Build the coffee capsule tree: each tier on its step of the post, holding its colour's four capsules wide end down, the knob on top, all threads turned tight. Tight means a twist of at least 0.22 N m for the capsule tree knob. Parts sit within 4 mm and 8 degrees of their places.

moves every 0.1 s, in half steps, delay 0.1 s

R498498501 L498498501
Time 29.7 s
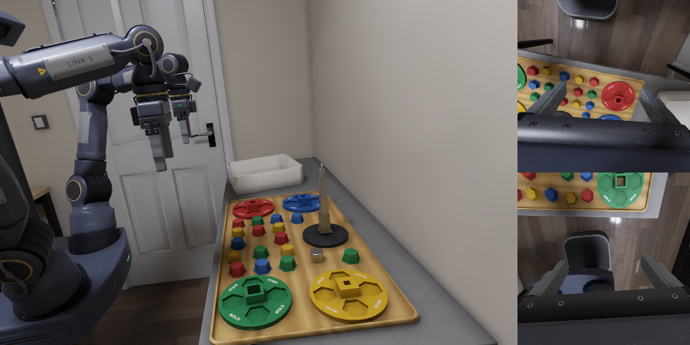C516 R450533409500600500517500401110e384490371 L440537498500600500483500599110e365489517

R498494501 L497494499
R497486499e500486500 L497486499e500486500
R497472499e500470500 L497472499e500470500
R497458499e500460500 L498458501e500460500
R498448501e503460501 L498448501e502458499
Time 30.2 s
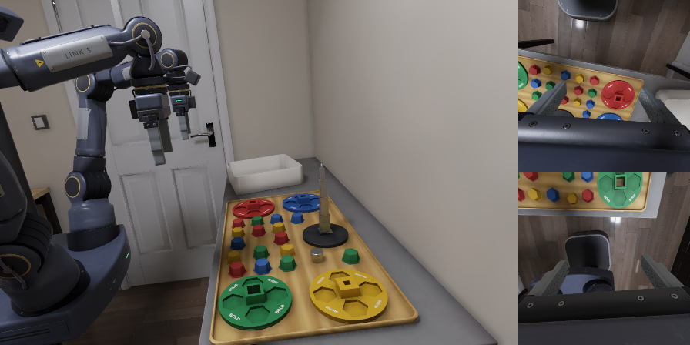C516 R450528409500600500517500401110e384485371 L440531498500600500483500599110e365484516

R498450501e503458501 L498448501e502458499
R498452501e503458501 L497452499e502458499
R497456499e500460500 L497458499e500458500
R497456499e500458500 L498458501e500458500
R497460499e500458500 L498458501e500458500
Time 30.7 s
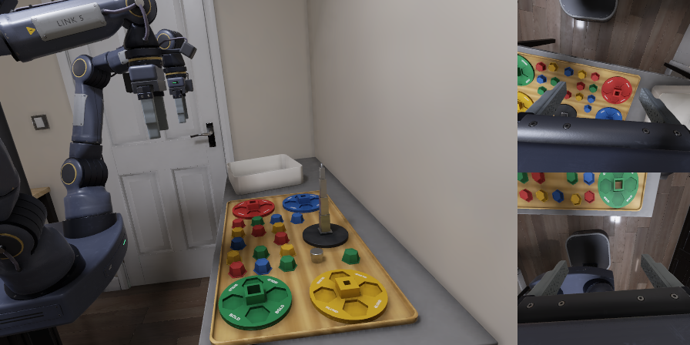C516 R450515409500600500517500401110e384474371 L440518498500600500483500599110e365472516

R496458501e500458500 L498458501e500458500
R498458501e500458500 L497458499e500458500
R498456501e500456500 L497456499e500456500
R498460501e500458500 L496458499e500458500
R498462501e500458500 L496462501e500458500
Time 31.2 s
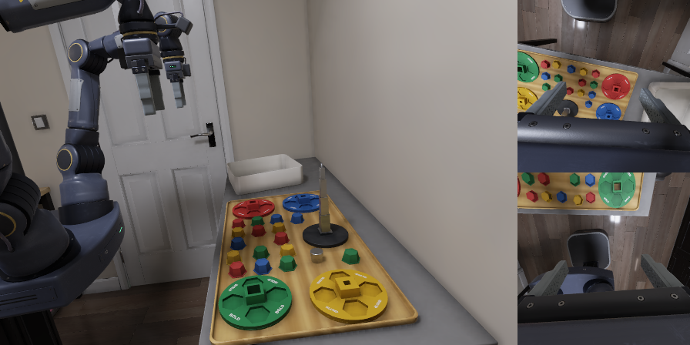C516 R450504410500600500517500401110e384462371 L440507498500600500483500599110e365461516

R497472499e499462498 L498474501e498462501
R496486499e499478498 L498486501e500478500
hold
R498498501
hold
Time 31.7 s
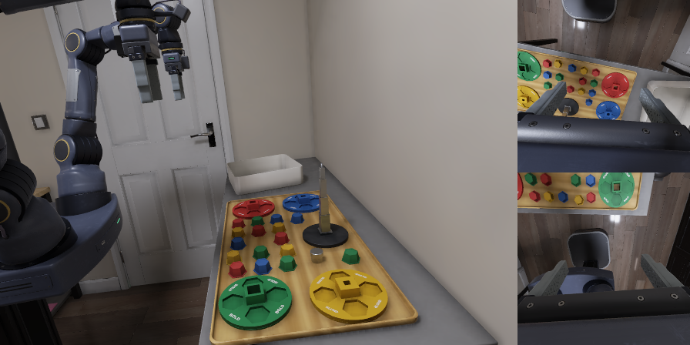C516 R450500409500600500517500401110e384457371 L440504498500600500483500599110e365456516

L497498499
hold
B506500498
B518499494
B532497490
B545496486
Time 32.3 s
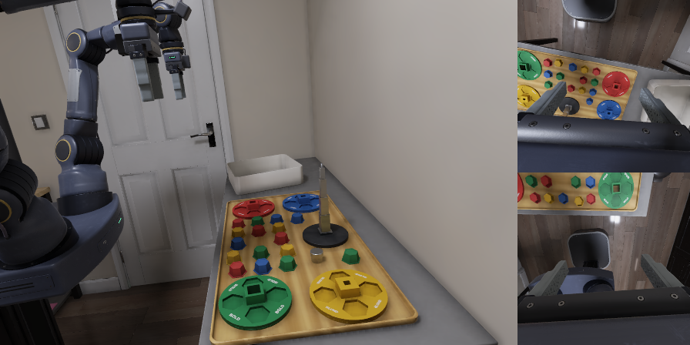C516 R453500409500600500516500401110e390457371 L444503497500600500484500599110e373456517

B554495483
B559495481
B560495481
B555495483
B547496485
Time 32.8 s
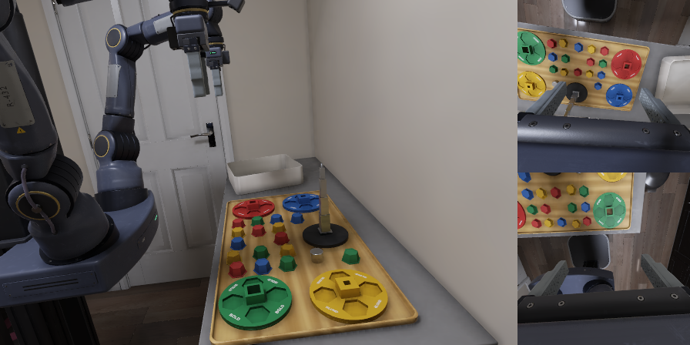C516 R479500404500600500510500400110e410457370 L476504493500600500490500600110e402456517

B537497488
B523498492
hold
hold
hold
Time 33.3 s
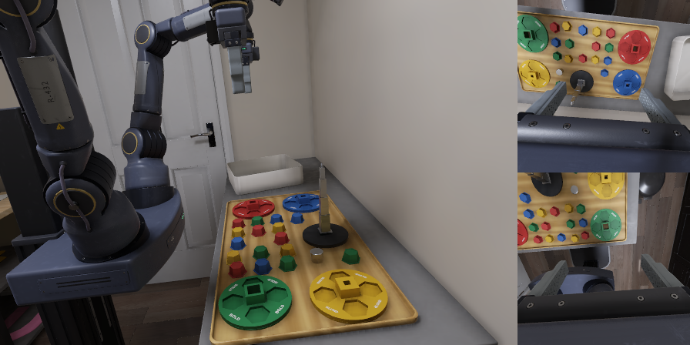C516 R494500400500600500506500400110e423457369 L494504489500600500494500600110e420456516

hold
hold
hold
hold
hold
